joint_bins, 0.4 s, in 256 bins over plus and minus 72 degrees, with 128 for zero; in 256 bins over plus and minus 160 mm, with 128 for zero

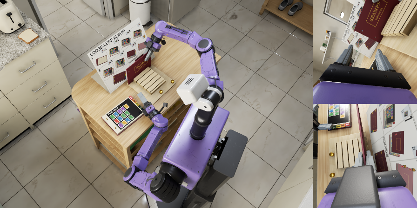R joints 106 65 52 58 1 -91 -73, 557 -456 132, 16 67 -73, 97 -24 -1, 12. L joints 35 1 91 90 141 -71 -143, 445 -211 96, 88 -47 5, -8 -25 -97, 67. Torso joints 796. Base. Camera 19 495 1453, 21 -45 -87, -88 -47 3

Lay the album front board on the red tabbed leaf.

128 128 128 128 128 128 128 0 128 128 128 128 128 128 128 182 128 128 128 128
